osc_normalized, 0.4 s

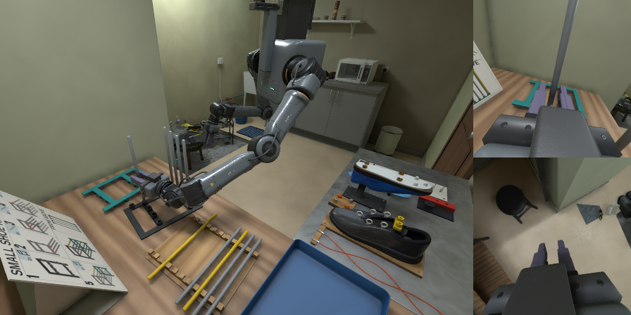R 353 -207 46, 30 0 -96, 21 -98 6, 24. L 715 225 144, 68 -74 0, -74 -68 0, 26. Base. Camera 585 985 644, -29 -81 -51, -95 32 3

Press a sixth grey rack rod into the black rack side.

[0.000, 0.000, 0.000, 0.000, 0.000, 0.000, 0.49, -0.087, 0.319, 0.023, 0.022, 0.060, 0.135, 0.44, 0.000, 0.000, 0.000]
